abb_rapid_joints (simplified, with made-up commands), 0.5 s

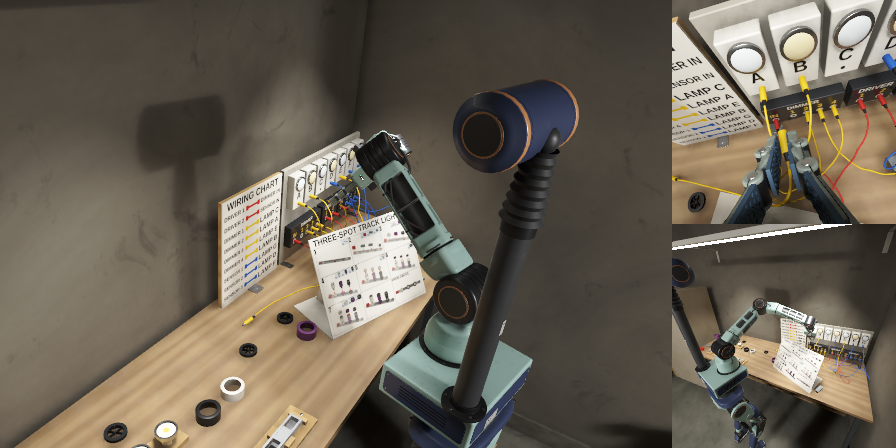R joints 1 54 -60 83 89 71 -96, 655 -287 286, 60 17 -78, 27 -96 -1, 10. Torso joints 425. Base. Camera -340 906 1036, 56 -68 -48, -73 -68 10
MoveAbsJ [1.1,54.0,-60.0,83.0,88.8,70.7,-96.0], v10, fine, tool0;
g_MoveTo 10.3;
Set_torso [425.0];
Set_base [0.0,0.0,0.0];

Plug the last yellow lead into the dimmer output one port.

MoveAbsJ [6.7,66.2,-54.0,70.5,94.7,65.3,-94.2], v300, fine, tool0;
g_MoveTo 0.0;
Set_torso [424.1];
Set_base [0.0,0.1,0.0];
